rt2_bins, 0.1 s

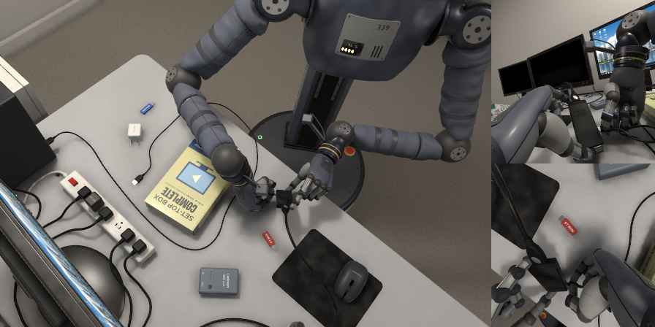R 415 -153 35, -49 68 -55, 61 -19 -77, 0, tips 17 37 106, 19 54 109, 7 45 62, -10 43 56, -22 42 50. L 430 -105 65, 60 -53 -60, -73 -6 -68, 61, tips 15 5 124, 15 -97 125, 7 -45 63, -10 -43 56, -22 -42 51. Base. Camera 880 -230 1028, -48 0 -88, -14 99 7

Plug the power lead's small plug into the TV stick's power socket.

0 127 128 128 127 128 129 255 128 128 128 128 128 128 128 128 128 128 128 128 128 128 128 128 128 128 128 128 128 133 128 128 128 128 128 128 128 128 128 128 128 128 128 128 128 128 128 128
